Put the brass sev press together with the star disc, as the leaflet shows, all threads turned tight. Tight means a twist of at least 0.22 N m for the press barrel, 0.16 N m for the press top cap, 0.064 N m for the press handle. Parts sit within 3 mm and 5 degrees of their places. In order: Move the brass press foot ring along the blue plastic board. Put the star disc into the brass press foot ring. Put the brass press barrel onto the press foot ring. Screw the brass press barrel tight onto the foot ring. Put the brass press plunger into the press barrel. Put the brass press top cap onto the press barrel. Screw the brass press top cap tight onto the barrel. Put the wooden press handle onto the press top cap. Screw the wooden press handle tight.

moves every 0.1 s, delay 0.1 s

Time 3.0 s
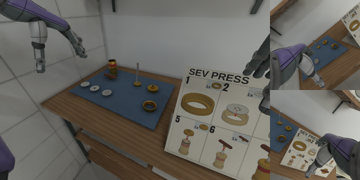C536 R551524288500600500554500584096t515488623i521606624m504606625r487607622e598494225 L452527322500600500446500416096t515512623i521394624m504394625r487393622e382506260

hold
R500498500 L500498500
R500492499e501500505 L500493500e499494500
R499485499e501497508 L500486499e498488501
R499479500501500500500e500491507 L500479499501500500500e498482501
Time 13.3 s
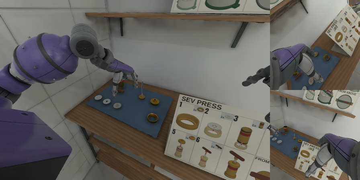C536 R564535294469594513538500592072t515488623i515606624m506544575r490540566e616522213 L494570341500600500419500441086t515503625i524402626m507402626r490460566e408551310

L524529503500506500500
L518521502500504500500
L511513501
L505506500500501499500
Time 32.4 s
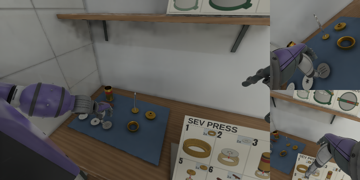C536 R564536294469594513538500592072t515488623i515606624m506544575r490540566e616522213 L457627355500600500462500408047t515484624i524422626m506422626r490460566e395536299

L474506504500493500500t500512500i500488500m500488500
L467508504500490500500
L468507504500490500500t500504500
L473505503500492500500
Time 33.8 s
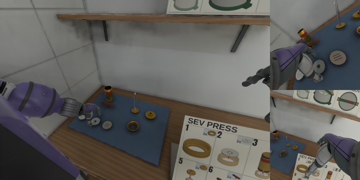C536 R564536294469594513538500592072t515488623i515606624m506544575r490540566e616522213 L439631357500600500478500402072t515497625i524410626m506410626r490460566e395529298

L500505500t500500499m500501500r500501500
L500506500t500499500i500501500m500501500r500501500
L499506499t500497500i500502500m500502500r500500499
L500506499t500499500i500499500m500500499r500499500
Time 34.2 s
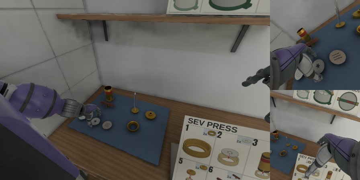C536 R564536294469594513538500592072t515488623i515606624m506544575r490540566e616522213 L439633357500600500478500402068t515495624i524412626m506412626r490460566e395531298

L500505500t500499500i500501500m500500499
L500504500
L500503500m500501500
L500503500
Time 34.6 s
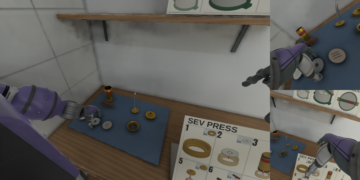C536 R564536294469594513538500592072t515488623i515606624m506544575r490540566e616522213 L439635357500600500478500403066t515493624i524413626m506413625r490459566e395533298

L500503500
L500503500
L500503500
L500503500
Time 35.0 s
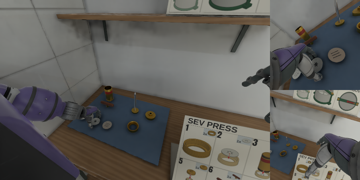C536 R564536294469594513538500592072t515488623i515606624m506544575r490540566e616522213 L439636357500600500478500402065t515493624i524413626m506414625r490459566e395534298

L500500500
Lm500499501
hold
hold
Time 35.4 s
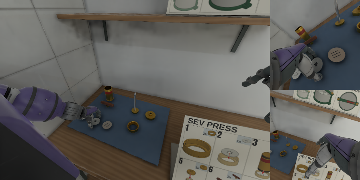C536 R564536294469594513538500592072t515488623i515606624m506544575r490540566e616522213 L439636357500600500478500402064t515493624i524414625m506414625r490459566e395534298

hold
Lm501499500
Lt500496500i500503500m501503500
Lt500491500i500509500m500505500
Lt500495500i500506500
Lt500496500i500505500m500505500
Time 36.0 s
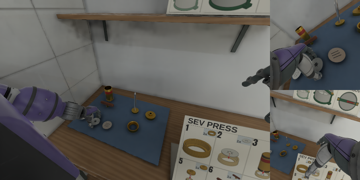C536 R564536294469594513538500592072t515488623i515606624m506544575r490540566e616522213 L439636357500600500478500402054t515487624i524420626m506417625r490459566e395534298

Lt500496500i500504500m500505500
Lm500505500
Lt500499500i500501500m500501500
Lt500497500i499502500r500500498
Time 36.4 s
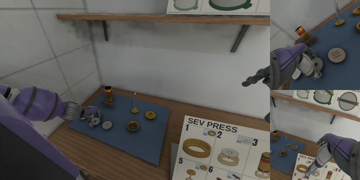C536 R564536294469594513538500592072t515488623i515606624m506544575r490540566e616522213 L439636357500600500478500403051t515487624i524421626m506421625r490459566e395534298

Lt500496500i499503500m500501500r500500497
Lr500500497
Lr500500498
hold
hold
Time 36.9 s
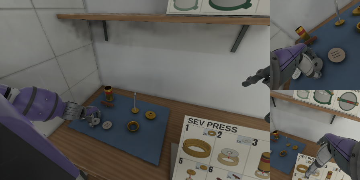C536 R564536294469594513538500592072t515488623i515606624m506544575r490540566e616522213 L439636357500600500478500403050t515486625i524421626m506421625r490459563e395534298

L501496500
L504490499
L513485498500503500500
L524484496500505500500
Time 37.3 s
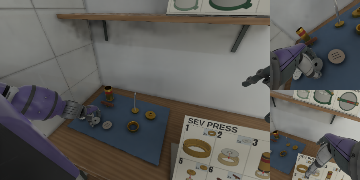C536 R564536294469594513538500592072t515488623i515606624m506544575r490540566e616522213 L442633356500600500476500403050t515486625i523421626m506421625r490459562e395532298

L536485495500508500500
L547488493500511500500
L554490492500515500500
L558492491500517500500
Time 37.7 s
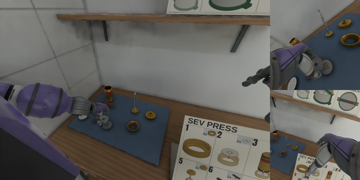C536 R564536294469594513538500592072t515488623i515606624m506544575r490540566e616522213 L460627353500600500461500408050t515486625i523421626m506421625r490459562e396538299

L558493492500517500500
L559494491500517499500
L557497491500515499500
L552503492500513500500
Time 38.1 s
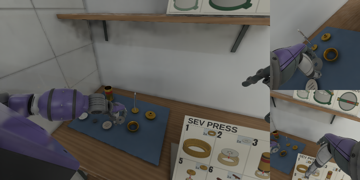C536 R564536294469594513538500592072t515488623i515606624m506544575r490540566e616522213 L485625350500600500441500419050t515486625i523421626m506421625r490459562e403557302

L539509494501509500500
L526513496501506499500
L513514498500503500500
L504510500500501500500
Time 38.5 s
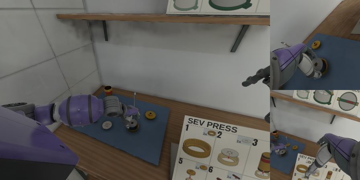C536 R564536294469594513538500592072t515488623i515606624m506544575r490540566e616522213 L497630348500600500433500426050t515486625i523421626m506421625r490459562e411568304

L500506500
L500504499
L500502500
hold
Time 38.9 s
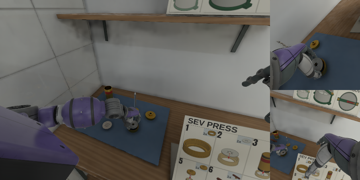C536 R564536294469594513538500592072t515488623i515606624m506544575r490540566e616522213 L497632348500600500433500426050t515486625i523421626m506421625r490459562e411569304

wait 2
Lt501498500i500502500
Lt501500500i500501500m500501500
Lt500501500i500499500m500499500
Lt500502500i500498500m500498500
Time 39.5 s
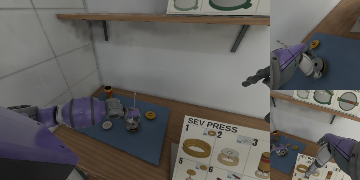C536 R564536294469594513538500592072t515488623i515606624m506544575r490540566e616522213 L497632348500600500433500426051t515487625i524421626m506421626r490459562e411569304

L500494500t499502500i500497500m500497500
L500488500t500503500i500496500m500496500
L500487500t500508500i500491500m500492500r500500502
L500491500i500492500m500492500r500500503
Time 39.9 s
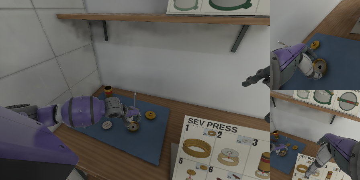C536 R564536294469594513538500592072t515488623i515606624m506544575r490540566e616522213 L497629348500600500433500426058t515490625i524417626m506417625r490459562e410567304

L500494500
L500497500
hold
L500499500
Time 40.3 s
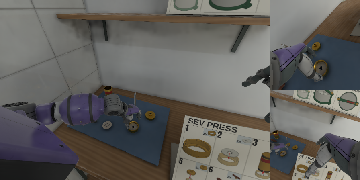C536 R564536294469594513538500592072t515488623i515606624m506544575r490540566e616522213 L497626348500600500433500426071t515496625i524410626m506410625r490459565e410567305

Lr500500501
hold
hold
R492506506500501501500t500501500i500499500 L499490501500499500500t500502500i500498500m500497500
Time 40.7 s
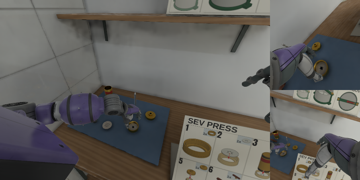C536 R564536294469594513538500592072t515488623i515606624m506544575r490540566e616522213 L497626348500600500433500426071t515496625i524410626m506410625r490459566e410566305

R484514512501502502500t500508502i500492502m500500499r500500499 L497478503500496500500e497487505
R474522519501503502500t500502501i500499501r500500499 L492468511500493500500m500498500
R468527524502505503500t500501500i500499500r500500501 L485464521500490500500
R463530528502507505500t500499500r500500501 L477469533499486500500
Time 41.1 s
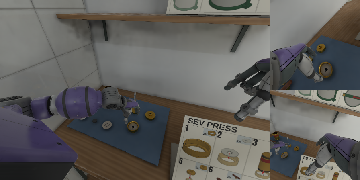C536 R554544301466593516543500590066t515491624i515602625m506544574r490540566e614524223 L494614352500600500440500420075t515498625i524408626m506408625r490459566e408560306

R460534529503508506500 L470477542499483500500
R459535530504509506500e480516544 L466487547500481500500
R458535530504510506500m500500501e476519545 L464493550501480500500
R459534530505510507500e473522543 L464497549500479500500
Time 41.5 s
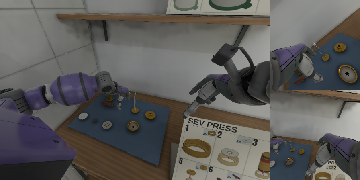C536 R537558314461589525554500584066t515491624i515602624m506544574r490540566e605531242 L480607372500600500464500407075t515498625i524408626m506408625r490459566e407556308

R459537530505511507500e469527541 L464498549500479500500
R458536530506511507500e464529539 L464497550501479500500
R458535530506511507500e461530535 L465497550501480501500
R460537529506511507500e459532530 L466500547500483501500
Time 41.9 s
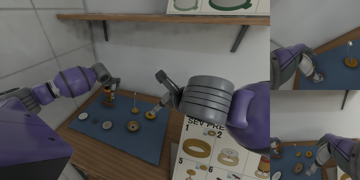C536 R519573327457582537566501575066t515491624i515602624m506544575r490540566e591543259 L465606392500600499493499400075t515498625i524408626m506408625r490459566e413558311

R462539528507512506500e457533525 L468499545501485500500
R466545524507512506500e458535518 L473500538501489501500
R471551520507511505500e460539510 L479501530501492501500
R480556514507510505500e466550497 L487502519501495501500
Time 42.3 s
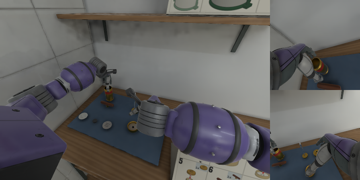C536 R504591338457574552577500563066t515491624i515602624m506544575r490540566e573557267 L453606408501600499511499401075t515498625i524408626m506408625r490459566e422560317

R488560509506509505500e469564482 L493502511
R496563503505509504500e471571469 L497503505
R500562500505508503500e473562465 L498501503
R502552498504506502500e477545469 L500501501
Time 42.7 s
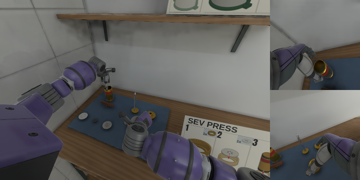C536 R500613341460568561584501554066t515491624i515602624m506544575r490540566e563578260 L451607412500600500513500401075t515498625i524408626m506408625r490459566e424560318

R502541498503504501500e482529477 L500501501500499500500
R502529499502503501500e488516487
R501518500 L500500500
R501509500500501500500
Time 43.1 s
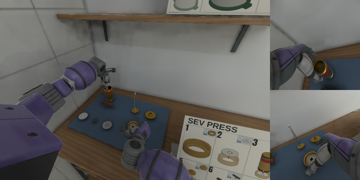C536 R500628341462564566587500550066t515491624i515602624m506544575r490540566e555591250 L451607412500600500513500401075t515498625i524408626m506408625r490459566e425560318

R502505500
R501502500
hold
R500501500
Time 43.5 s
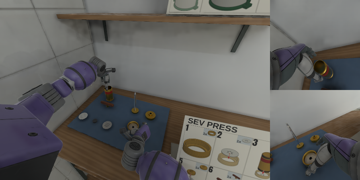C536 R501630341462565566587500549066t515491624i515602624m506544575r490540566e555592250 L451607412500600500513500401075t515498625i524408626m506408625r490459566e425560318

hold
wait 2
R499503503t500506500i500491501 L501508499t500496500i500502500m500505500
R497506506t500511500i500485501 L502516499
R494508509t500512500i500486501e487502501 L501519500i500502500
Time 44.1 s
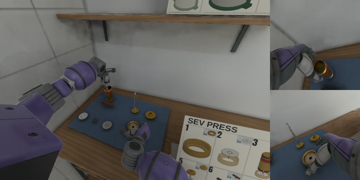C536 R500631342462565566587500549060t515495625i515596625m506544575r490540566e553592251 L451609412500600500513500401072t515496625i524409626m506410625r490459566e425561318

R494509510t500511500i500488500e483505498 L500517500i500502500
R495509509t500512500i500496500 L500513500i500502500
R496506507t500505500i500496500 L500508500t500498500i500499500m500502500
R497504504t500499500i499500500 L500504500t500492500i500501500m500504499r500500498
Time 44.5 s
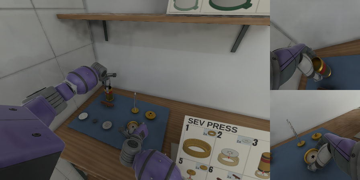C536 R498634345462565566587500549041t515509625i515585626m506544575r490540566e548593251 L451616412500600500514500401067t515494625i524412626m506412625r490459566e427563318

Rt500508500i500489500m500500498r500500498 L500503500t500501500i500498500m500500499r500501500
Rt501520498i502479497m500500497r500500497 Lt500496500i500502500m500501500r500500499
Rt501528496i503471495m500500497r500500497 L500501500t500504500m500498501r500500501
Rt501528496m500500497r500500497
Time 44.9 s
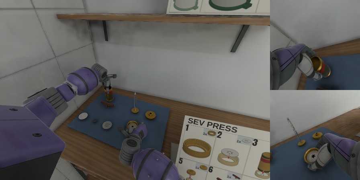C536 R498635346462565566587500549040t515509625i515583626m506544573r490540565e547593251 L451617412500600500513500401064t515492625i524411626m506414625r490460566e427563317

Rt501529495i502472494m500500497r500500497
Rm500500497r500500497
Rm500500497r500500497
Lt500499500m500503500
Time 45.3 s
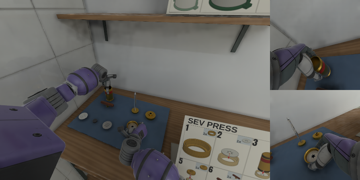C536 R498635346462565566587500549039t515509624i515582625m506544569r490540560e547593251 L451617412500600500513500401066t515494625i524413626m506413626r490460566e427563317

Rt501528496i503473495m500500497r500501497 Lt500493500i500506500m500509500
Rt501527496i503474496m500500497 Lt500490500i500510500m500512500
Rt501526496i503476496r500501498 Lt500490500m500511500
Rt501525496m500501497r500501499 Lt500495500i500510500m500501500
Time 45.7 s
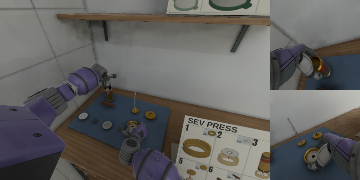C536 R498635346462565566587500549039t515509624i515582625m506544566r490541557e547593251 L451617412500600500513500401054t515488625i524418626m506421626r490460566e427563317

Rt501524497i502477496r500501499 Lt500490499i500502499m500506498r500500499
Rr500501499 Lt501478496i499507498m500512496r500500497
Lt502468492i498511497m499516494
L500499500t502470493i499512498m499516495r500500497
